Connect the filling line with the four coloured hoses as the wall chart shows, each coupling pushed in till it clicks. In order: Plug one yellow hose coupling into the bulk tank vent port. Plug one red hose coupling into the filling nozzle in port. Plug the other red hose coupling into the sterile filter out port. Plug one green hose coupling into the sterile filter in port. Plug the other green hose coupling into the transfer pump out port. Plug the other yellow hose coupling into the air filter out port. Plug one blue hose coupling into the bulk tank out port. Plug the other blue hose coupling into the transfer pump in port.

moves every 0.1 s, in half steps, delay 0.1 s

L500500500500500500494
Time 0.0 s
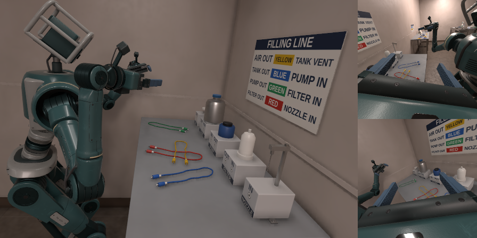C517 R475523436548507587587508451110e446594385 L451532565530507405409531473110e392588605

L507512493502500502500
L517532482507500507484
L531556471515498511500
L541574461519498514487
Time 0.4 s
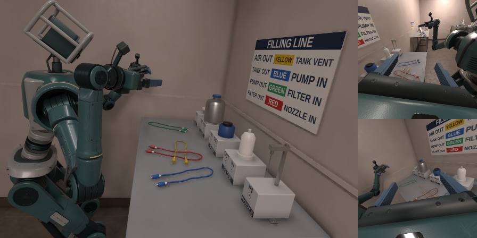C517 R475523436548507587587508451110e446594385 L454536562530512405408529474094e392589605

L547586452522498516500
L549592449524498518486
L549594451526498519500
L550592453526498519486
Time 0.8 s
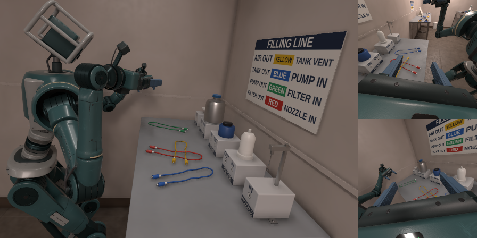C517 R475523436548507587587508451110e446594385 L464555552528531409405521478071e394591602

L549590451524498518500
L551592451524496518486
L549592451524496518500
L550590453524498518487
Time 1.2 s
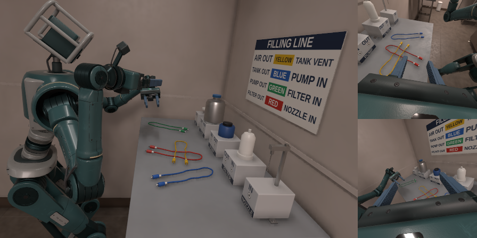C517 R475523436548507587587508451110e446594385 L475576541524551417403512479048e400591598

L548588455524498518500e543498461
L544584456524498518495
L535570462519498514500
L525548474514498507500
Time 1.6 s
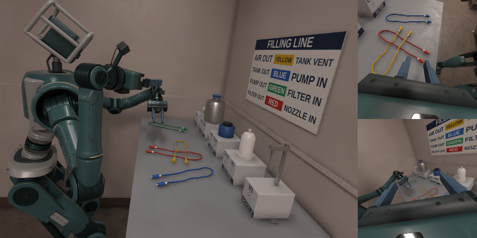C517 R475523436548507587587508451110e446594385 L484593533517566427402503480035e410590590

L516526487507498505500
L505510497502498502500
hold
L500500500
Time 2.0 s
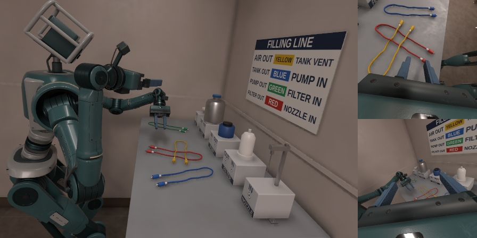C517 R475523436548507587587508451110e446594385 L487600529515571431402500479035e413589586

hold
B502500495
B506499481
B511498463
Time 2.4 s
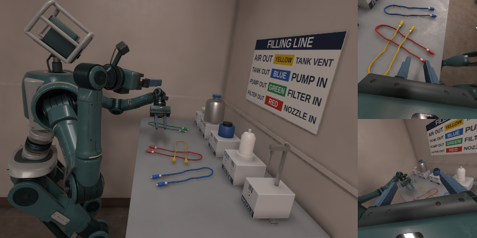C517 R475523435549507587587508450110e445594384 L488599528514571431402500480035e414590586

B516497448
B519496440
B520496438
B518496443
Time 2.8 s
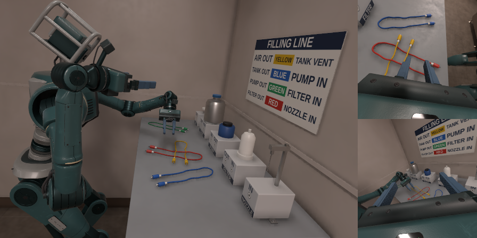C517 R473523420562507578578508437110e437594376 L501600510503571430400500496035e434590580

B515497453
B510498469
B504500487
hold
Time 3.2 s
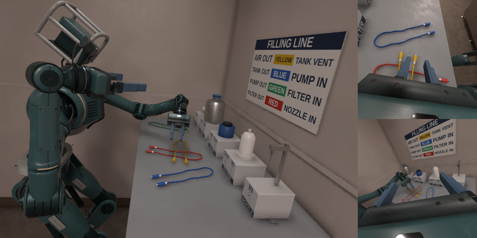C517 R470523409571507570570508429110e427594369 L508600495495571430400500508035e453590571

L498498502
hold
hold
hold
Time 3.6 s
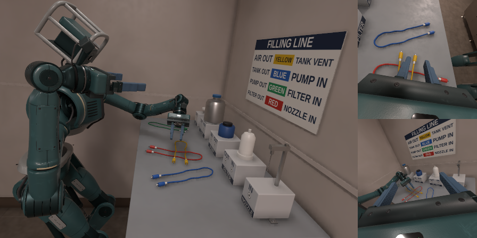C517 R470523409571507570569508428110e426594369 L508599495495571430400500508035e453590571

hold
L500518492
L500540482
L498560472
L499568467
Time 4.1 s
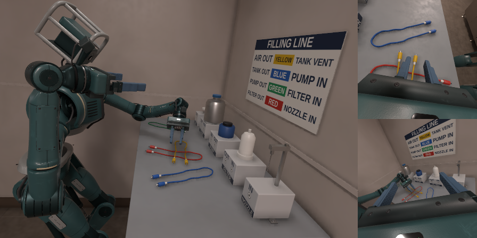C517 R470523409571507570569508428110e426594369 L508605492495571430400500508035e453591570

L500568469
L499562476500500500500
L498548482
L500534488
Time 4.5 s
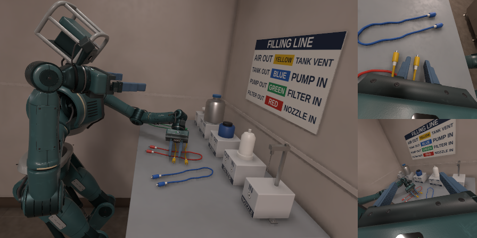C517 R470523409571507570569508428110e426594369 L508619486494571430400500508035e451597566

L501516496
hold
L500500500
L500500500500500500466
hold
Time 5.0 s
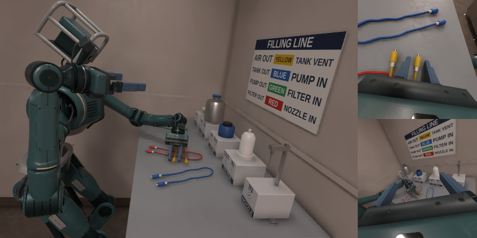C517 R470523409571507570569508428110e426594369 L508622485494571430400500508035e450598565

hold
hold
hold
hold
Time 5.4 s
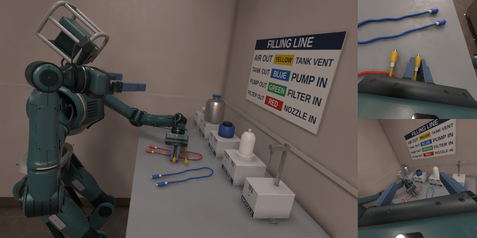C517 R470523409571507570569508428110e426594369 L508622485494571430400500508015e450598565

hold
hold
L504486507500494500500
L508472519500484500500
L515458532500474500500
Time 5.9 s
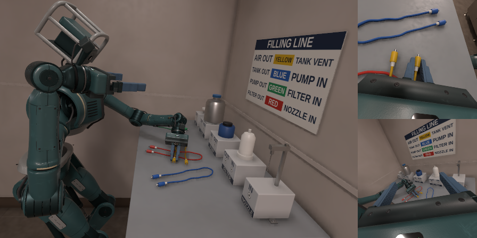C517 R470523409571507570569508428110e426594369 L508621486495571430400500507014e450598566

L518452539498468498500
L524452548498466498500
L523460552498464500500e483500536
L526468558500462500500
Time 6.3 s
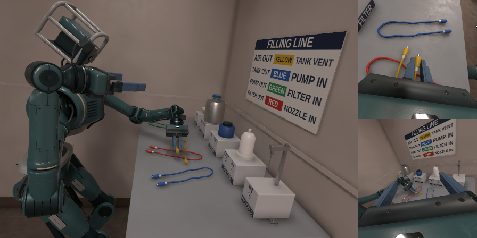C517 R470523409571507570569508428110e426594369 L512612494512570430401501484014e448597574

L525480562500464500500
L526486566500464498500
L528492568500462498500
L529496570500462498500
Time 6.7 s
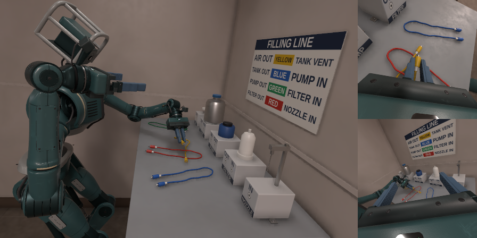C517 R470523409571507570569508428110e426594369 L517607505528570435408501461014e443597582

L527498570498464498500
L527498572498464498500
L527500572500464500500
L527500572500462500500
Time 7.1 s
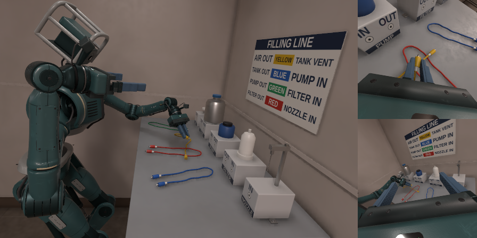C517 R470523409571507570569508428110e426594369 L523606523549569446425501434014e438597589

L525498572500462498500
L525500574500464498500
L525500574500464500500e488502511
L525498574500462500500e491504506
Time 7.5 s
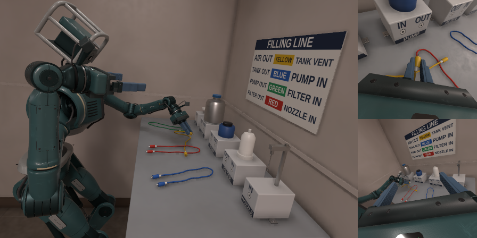C517 R469523409571507570569508428110e426594369 L529606539562568461446501416014e434597594

L523500575500462498500
L523500575500462498500
L525502574500462500500
L525506572500464500500
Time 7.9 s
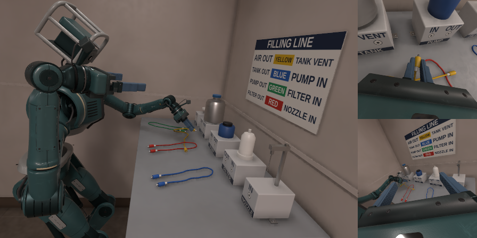C517 R470523409571507570569508428110e426594369 L534606553570568477468501405014e432597595

L525510571500464498500
L525514564498464498500
L524516556498468498500
L517516543500476500500
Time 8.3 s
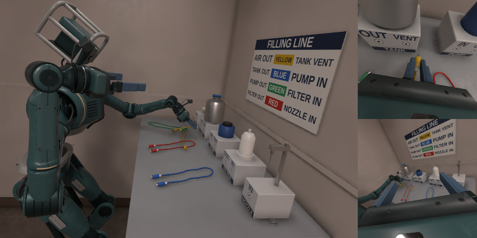C517 R470523409571507570569508428110e426594369 L539607569574567497496501400014e433597595

L512512530502484500500
L507506513502492500500
hold
hold
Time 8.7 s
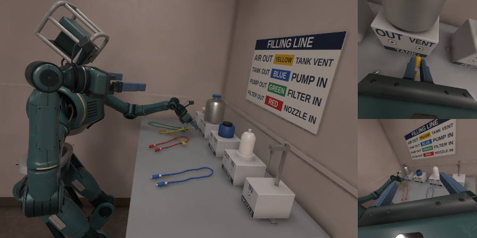C517 R470523409571507570569508428110e426594369 L543610577574567509512500401014e434597593

L506500501
L515502503498500500500
L519502502
L516502501
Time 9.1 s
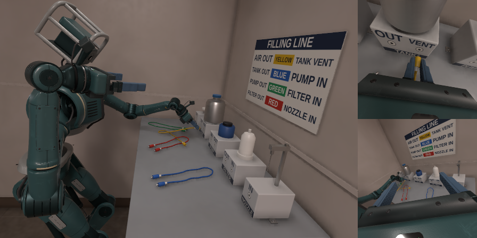C517 R470523409571507570569508428110e426594369 L544610578574567509512500401014e435597592

L515502501
L513500502
L515498501
L515500501
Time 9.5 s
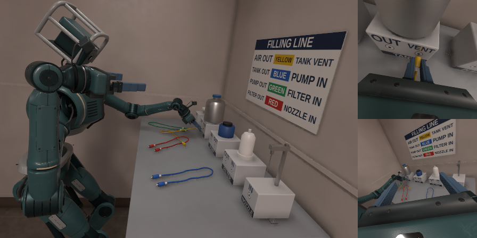C517 R470523409571507570569508428110e426594369 L547611578574567509512500401014e437596591

L517500503500500500500
L521500502
L521500502
L521500502
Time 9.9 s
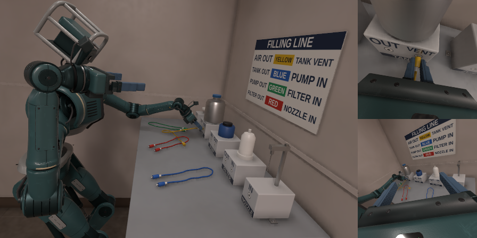C517 R469523409571507570569508428110e426594369 L549611578573568509512500401014e439595589

hold
hold
L504498501
L496498499
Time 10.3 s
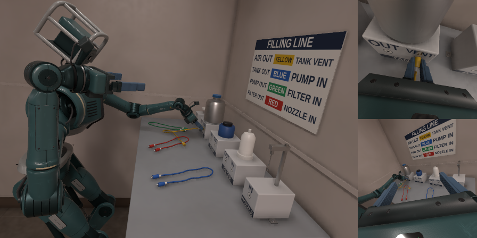C517 R469523409571507570569508428110e426594369 L550611578573568509512500401014e440594589

L494498499
hold
hold
hold
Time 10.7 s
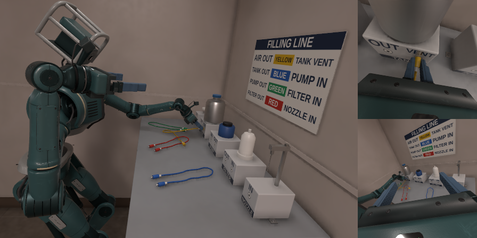C517 R470523409571507570569508428110e426594369 L550611578574567509512500401014e439595590

L496498499500500502520
hold
hold
hold
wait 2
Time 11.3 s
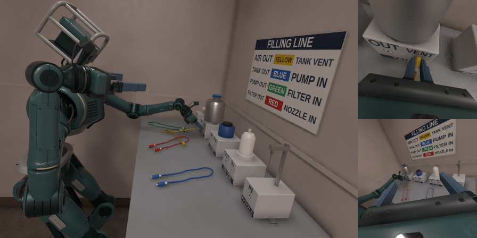C517 R470523409571507570569508428110e426594369 L550611578573567509512500401014e439595589

hold
hold
hold
hold
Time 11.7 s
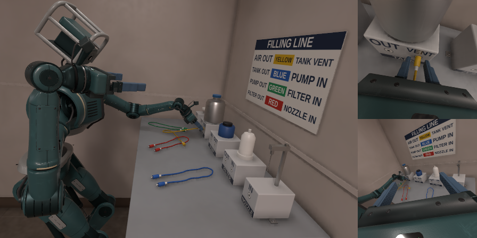C517 R470523409571507570569508428110e426594369 L549611578573568509512500401034e439595590

L493490497500508500500
L486478493500518500500
L477470488502528500500
L470470484502534500500
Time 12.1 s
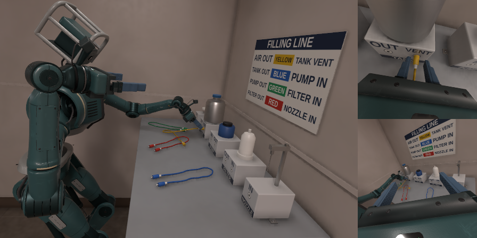C517 R470523409571507570569508428110e426594369 L547608577574568503503500400034e438594591

L467474478502536500500
L466480472500538502500
L465484470500540502500
L465488468502540502500
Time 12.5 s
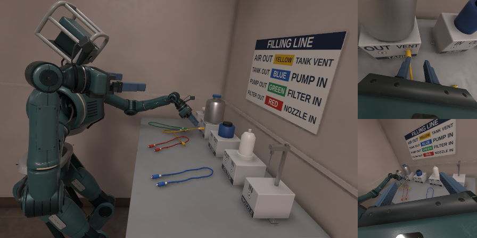C517 R470523409571507570569508428110e426594369 L540602572571568483476501403034e433592598

L463494467502538502500
L462498465500538500500
L463500467500538500500
L464500464502538502500
